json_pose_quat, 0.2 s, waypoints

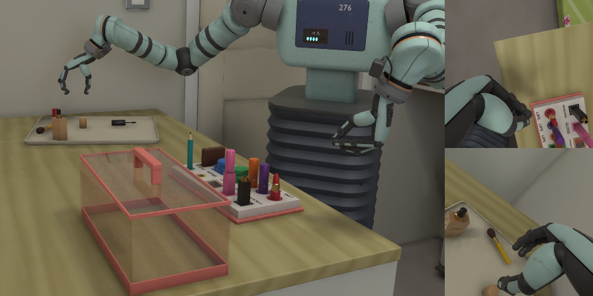R 262 -691 923, 0 1 -100, 43 -90 0, 42, tips 13 12 105, 21 67 106, 6 67 105. L 621 115 957, -9 -88 -47, -4 -47 88, 0, tips 10 -34 103, 18 -38 104, 3 -42 105. Base. Camera 1553 234 1195, -91 -33 -27, -35 94 4
{"right": {"position": [0.262, -0.691, 0.923], "rotation": [0.003, -0.976, -0.219, -0.003], "gripper": 0.042, "thumb": [0.013, 0.012, 0.105], "index": [0.021, 0.067, 0.106], "middle": [0.006, 0.067, 0.105]}, "left": {"position": [0.621, 0.115, 0.957], "rotation": [0.513, 0.857, -0.043, -0.029], "gripper": 0.000, "thumb": [0.010, -0.034, 0.103], "index": [0.018, -0.038, 0.104], "middle": [0.003, -0.042, 0.105]}, "base": [0.000, 0.000, 0.000]}

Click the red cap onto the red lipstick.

{"right": {"position": [0.239, -0.740, 0.923], "rotation": [0.000, -0.984, -0.176, 0.002], "index": [0.020, 0.067, 0.105], "middle": [0.006, 0.066, 0.105]}, "left": {"rotation": [0.514, 0.856, -0.043, -0.030], "thumb": [0.011, -0.036, 0.103], "index": [0.019, -0.041, 0.104], "middle": [0.003, -0.041, 0.104]}}
